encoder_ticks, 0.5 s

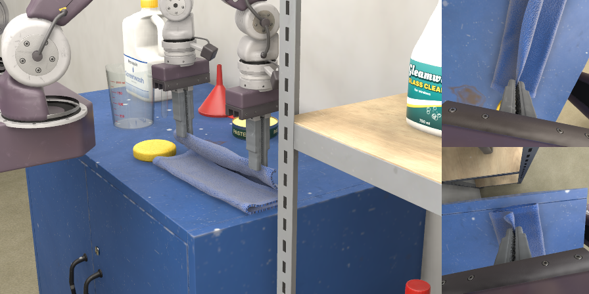R joints 15 37 107 0 35 -112, 422 -285 957, 1 0 -100, -99 -11 -1, 4. L joints -33 41 98 2 39 -52, 400 -44 958, 1 -3 -100, -99 -11 -1, 4. Torso joints 727. Camera -282 -1331 1425, 48 81 -33, 86 -52 -2
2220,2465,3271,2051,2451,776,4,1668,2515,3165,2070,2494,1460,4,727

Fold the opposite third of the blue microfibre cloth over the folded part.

2244,2501,3375,2051,2316,751,28,1634,2549,3253,2090,2375,1474,28,727
